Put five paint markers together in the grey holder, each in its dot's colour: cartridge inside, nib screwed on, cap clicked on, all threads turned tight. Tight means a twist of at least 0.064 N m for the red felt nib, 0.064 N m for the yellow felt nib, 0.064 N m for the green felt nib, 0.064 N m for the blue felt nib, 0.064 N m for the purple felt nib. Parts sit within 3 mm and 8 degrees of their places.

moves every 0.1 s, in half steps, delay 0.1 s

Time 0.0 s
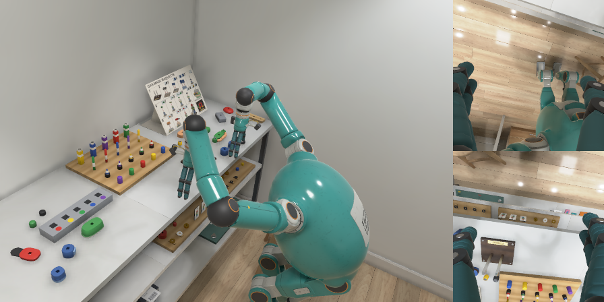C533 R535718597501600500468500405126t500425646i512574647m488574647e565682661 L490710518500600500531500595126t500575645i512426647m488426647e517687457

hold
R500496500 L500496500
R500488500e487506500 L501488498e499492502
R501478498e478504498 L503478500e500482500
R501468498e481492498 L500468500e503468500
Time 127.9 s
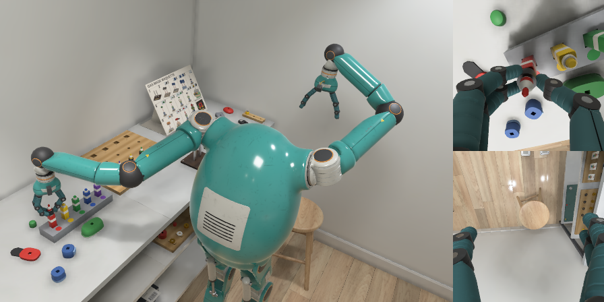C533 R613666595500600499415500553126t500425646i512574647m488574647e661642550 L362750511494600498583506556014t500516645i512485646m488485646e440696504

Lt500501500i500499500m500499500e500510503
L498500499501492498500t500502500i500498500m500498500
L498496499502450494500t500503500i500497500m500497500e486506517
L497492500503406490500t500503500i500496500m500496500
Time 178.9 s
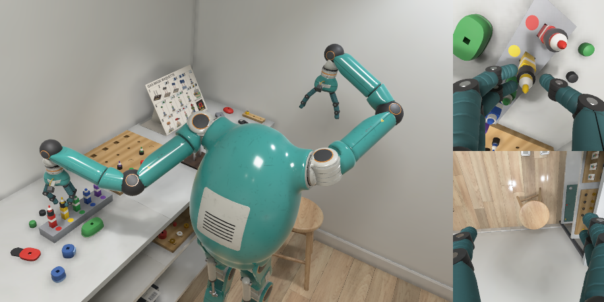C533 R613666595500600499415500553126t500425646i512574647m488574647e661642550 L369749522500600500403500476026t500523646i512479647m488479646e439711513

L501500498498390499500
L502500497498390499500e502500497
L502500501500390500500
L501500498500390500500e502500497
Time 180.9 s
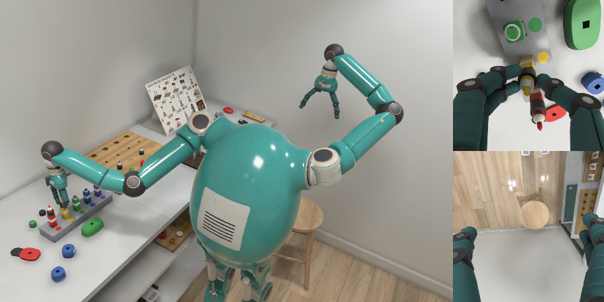C533 R613666595500600499415500553126t500425646i512574647m488574647e661642550 L369750522500600500554500416017t500518646i512485647m488484647e440712512

L498502499502612501500t500492497i500505498m500504498
L498500499502616501500t500487494i500507496m500507497e501478486
L497500500502616501500t500486494i500510496m500509497
L497500500502614501500t500487495
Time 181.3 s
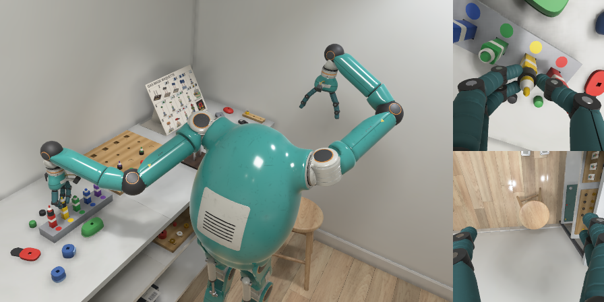C533 R613666595500600499415500553126t500425646i512574647m488574647e661642550 L369750522500600500471500404014t500516645i512485647m488484646e441706508

L497500500499614502500i500511496m500510497e500480490
L499500502500616503500
L500500503502616501500
L499500502500616500500e498484493
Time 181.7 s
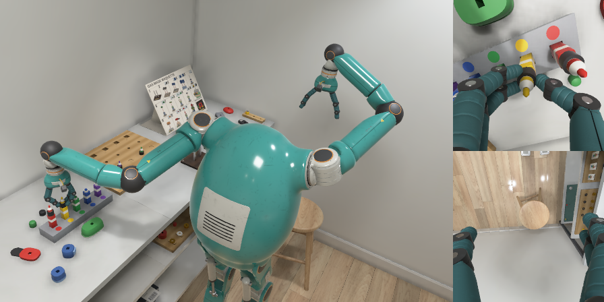C533 R613666595500600500415500553126t500425646i512574647m488574647e661642550 L369750522500600500408500461014t500516645i512485646m488485646e441701506

L498500503502616501500
L499500502502616501500
L502498501502616501500e501486496
L500498503502616501500
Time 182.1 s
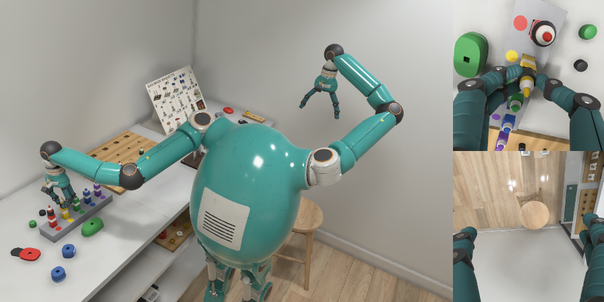C533 R613666595500600499415500553126t500425646i512574647m488574647e661642550 L369750523500600500417500556014t500516645i512485646m488485646e440698504

L500500503502614501500e502492497
L502500501502614501500e503508500
L502502501502616501500
L502502501502616501500e502494497
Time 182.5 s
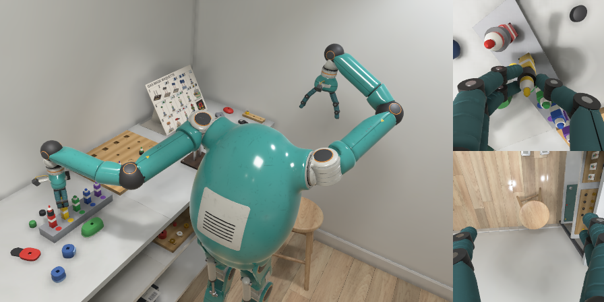C533 R613666595500600500415500553126t500425646i512574647m488574647e661642550 L369751523500600500478500598014t500516645i512485646m488485646e440697504

L503498500500616503500e503508500
L503500500502614501500e503508500
L501502498502606501500
L501500498500596500500e501494498
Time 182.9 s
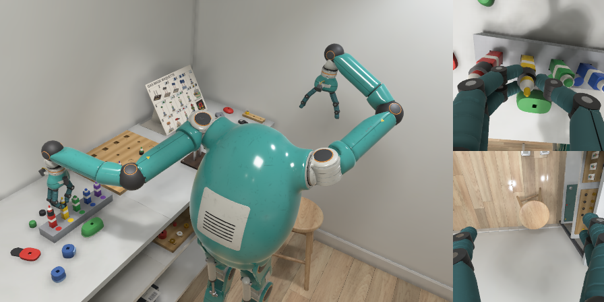C533 R613666595500600500415500553126t500425646i512574647m488574647e661642550 L369751523500600500559500581014t500516645i512485646m488485646e441697503

L501500498500586500500e501512506
L500500500502578501500
L500500500503570500500
L500500500500562500500e498494499
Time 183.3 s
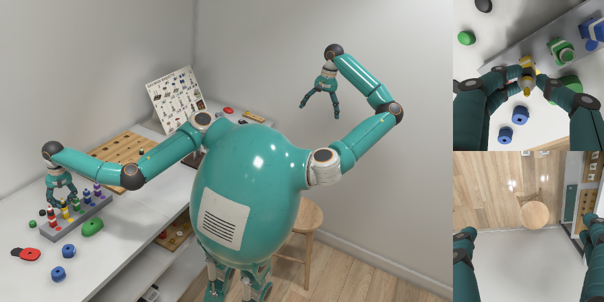C533 R613666595500600500415500553126t500425646i512574647m488574647e661642550 L370751523500600500594500534014t500516645i512485646m488486646e441697503

L500500500500538500500
L499500502500514500500m500505498
hold
hold
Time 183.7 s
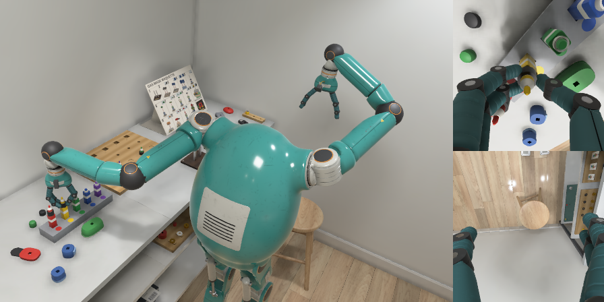C533 R613666595500600500415500553126t500425646i512574647m488574647e661642550 L370751522500600500598500517013t500516645i512484647m488488646e441697503

L500498503t500490497i500509497m500503499
Lt500497499i500503499m500501500
Lt500501500i500499500m500499500
L499496502t500502500i500498500m500498500
L500488500t500503500i500497500m500496500
L501478498t500504500i500497500m500495500
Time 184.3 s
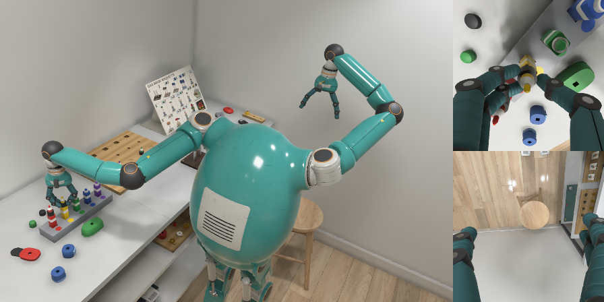C533 R613666595500600500415500553126t500425646i512574647m488574647e661642550 L369750523500600500599500517018t500519646i512481647m488486646e441696503

L501458498500498500500t500505499i500496499m500492500
L502438504500494500500t500503500e494480498
L506420512500484500500t500502500i500498500m500495501e492486504
L509412520500474500500e488488508
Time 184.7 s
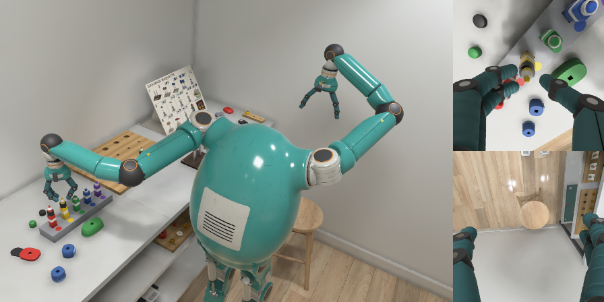C533 R613666595500600500415500553126t500425646i512574647m488574647e661642550 L370739524500600500598500521027t500523645i512478646m488479646e440692503

L514430534498472499500e487490510
L520458549500472497500e488496508
L526488567501466498500e491512511
L532508582500458500500e491530518
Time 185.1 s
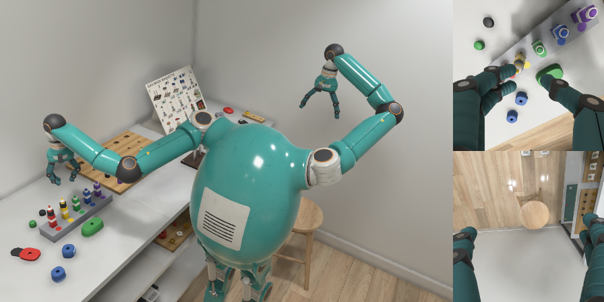C533 R613666595500600500415500553126t500425646i512574647m488574647e661642550 L373726532500600500591500542029t500523645i512477647m488477647e438692505

L536518590498452499500e489538527
L538520594498448499500
L538520597500444500500e484518526
L538520597501440498500e482512526
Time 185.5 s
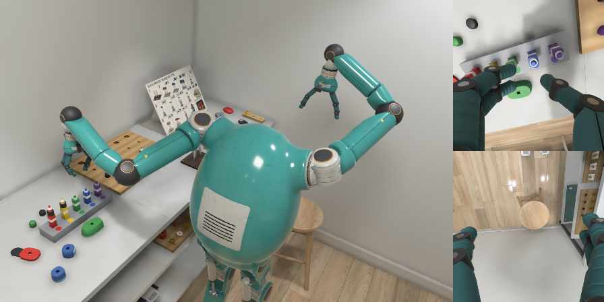C533 R613666595500600499415500553126t500425646i512574647m488574647e661642550 L381730553500600499570501572029t500523645i512477647m488477647e435699511

L538520597501438498500e478504528
L538520597500436500500e475506534
L538520597500436500500e473500537
L538522597500436500500e473506547
